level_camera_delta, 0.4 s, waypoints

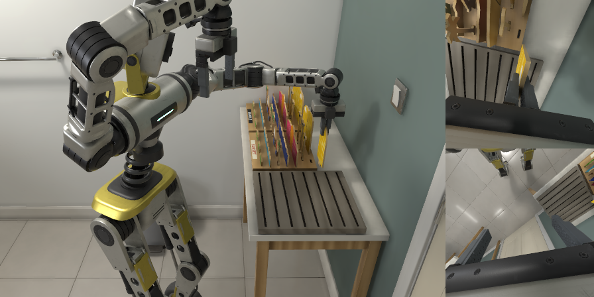R -16 369 874, 0 100 0, 48 0 88, 110. L 368 727 1252, 0 100 0, 100 0 0, 5. Base. Camera 927, -1 54 84, 100 1 0

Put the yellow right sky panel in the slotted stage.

R500500500 L485517560500500500495 B500500500
